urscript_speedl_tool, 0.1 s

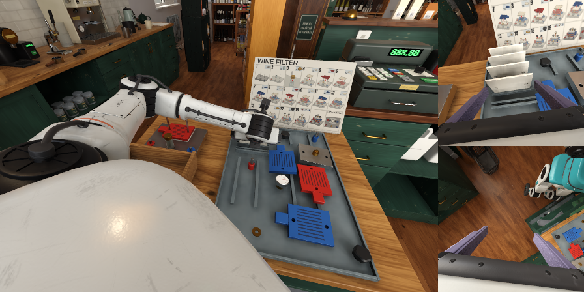R 482 85 -254, 0 100 0, -59 0 81, 128. L 136 450 552, 13 71 69, 98 1 -20, 128. Base. Head 54 41. Camera 504, 0 66 75, 100 0 0

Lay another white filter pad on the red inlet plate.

speedl(in_tool([0.000, 0.000, 0.000, 0.00, 0.00, 0.00]), a=5) # right
rq_move(0) # right
speedl(in_tool([0.000, 0.000, 0.000, 0.00, 0.00, 0.00]), a=5) # left
rq_move(80) # left
set_base([0.000, 0.000, 0.00])
set_head([0.00, 0.00])
